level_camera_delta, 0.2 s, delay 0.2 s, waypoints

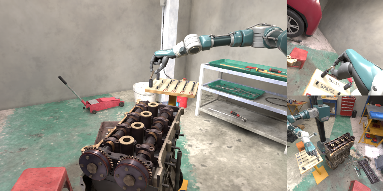R 56 257 980, -38 91 13, -86 -40 30, 0, tips 15 36 124, 16 58 125, 6 45 62, -10 43 56, -22 42 51. Base. Camera 1102, 0 37 93, 100 -1 0

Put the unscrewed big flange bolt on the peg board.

R505503499499500497499t503514495i503484493m500499501r500499500l501499501 B500500500
